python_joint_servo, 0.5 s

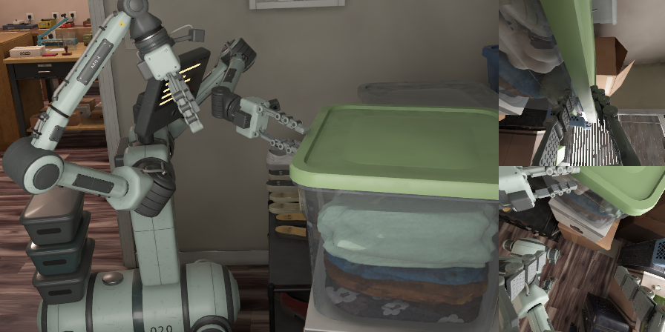R joints 52 136 9 101 143 -115 15, 194 -390 584, 41 0 -91, 0 -100 0, 116. L joints 131 0 -87 110 44 -53 12, 406 -321 510, 60 -78 -17, 19 -7 98, 34. Torso joints 275. Camera 167 -1488 898, 11 93 -35, 99 -13 -4
right.servo_j([0.906, 2.366, 0.152, 1.761, 2.501, -2.013, 0.261])
right.gripper.move(0.116)
left.servo_j([2.285, 0.007, -1.523, 1.918, 0.775, -0.928, 0.208])
left.gripper.move(0.034)
torso.move(0.275)

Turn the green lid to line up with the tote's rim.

right.servo_j([0.827, 2.376, 0.165, 1.751, 2.483, -1.957, 0.277])
right.gripper.move(0.076)
left.servo_j([2.283, 0.005, -1.525, 1.912, 0.782, -0.920, 0.203])
